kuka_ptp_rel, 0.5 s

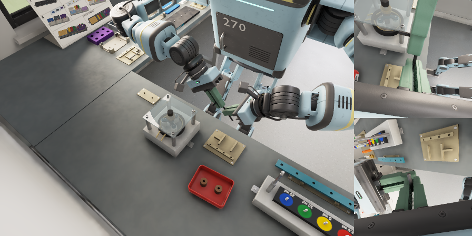R joints 95 27 -83 115 -99 50 86, 400 71 190, 1 71 -71, -1 -71 -71, 5. L joints 85 56 -75 123 98 -52 -34, 396 101 168, -1 -71 -71, -100 1 0, 5. Torso joints 456. Base. Camera 872 272 781, -46 -38 -80, -60 80 -3

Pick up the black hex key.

R: GRIP(0.0)
L: PTP_REL {A1 -0.06, A2 0.05, A3 0.02, A4 0.13, A5 -0.11, A6 0.12, A7 0.10}
L: GRIP(23.6)
